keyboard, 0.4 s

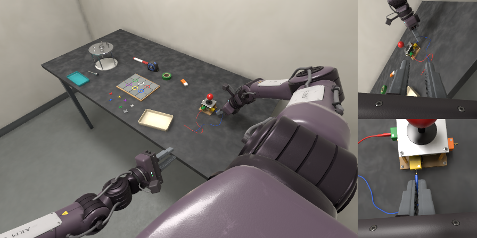R 215 705 650, -39 87 31, 61 -1 80, 3. L -29 553 311, 65 26 71, 20 85 -49, 22. Camera 736, 0 76 65, 100 0 0

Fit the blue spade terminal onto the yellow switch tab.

R> a6 r1 w5 x3
